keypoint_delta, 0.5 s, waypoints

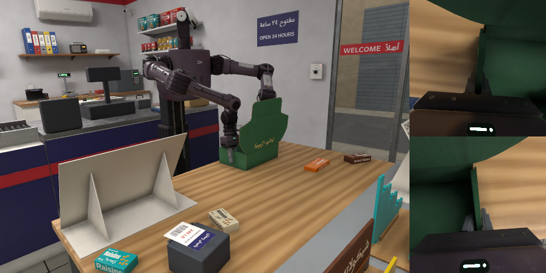R 119 455 1258, 5 98 -20, -74 -9 -66, 15. L 308 454 1439, 0 100 0, -74 0 -67, 9. Base. Camera 493, -1 25 97, 100 5 0

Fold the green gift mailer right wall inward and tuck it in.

R488527514522489463528488470 L500502500506499506492499493 B500500500
